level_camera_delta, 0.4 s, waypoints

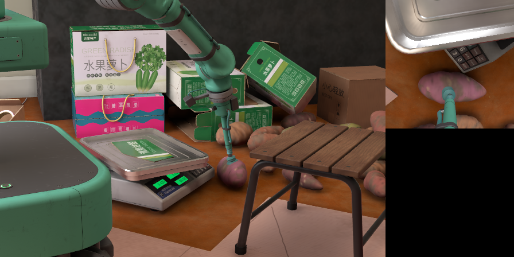R 115 585 1709, 18 97 19, -54 -6 84, 0. Camera 641, 0 27 96, 100 -1 0

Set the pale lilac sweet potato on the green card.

R499413499501500501500
